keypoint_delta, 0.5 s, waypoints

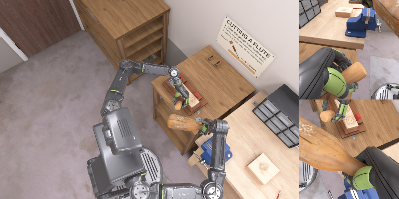R 266 1211 346, -28 90 -33, 23 39 89, 0, tips 15 46 121, 22 49 125, 5 43 122, -13 47 122, -27 46 108. L 163 1303 558, -26 81 -52, -90 -1 44, 32, tips 14 -22 124, 21 -69 125, 4 -68 125, -12 -64 122, -27 -66 109. Base. Camera 2278, -2 91 42, 100 2 0

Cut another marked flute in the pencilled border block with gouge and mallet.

R502498499496500502496500502t508539473i495469481m501493495l501500500 L494496502513500494487500506t505462486i499520494m501509497r500504499l500500500 B500500500
